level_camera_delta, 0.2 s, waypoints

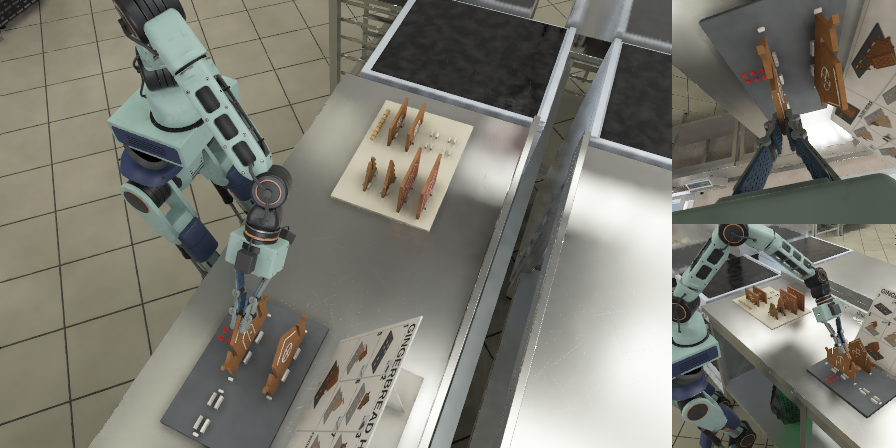R -184 947 436, -25 81 -53, 91 1 -42, 7. Base. Camera 1092, 0 82 57, 100 0 0

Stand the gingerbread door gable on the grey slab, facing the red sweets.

R500509499500500500493 B500500500
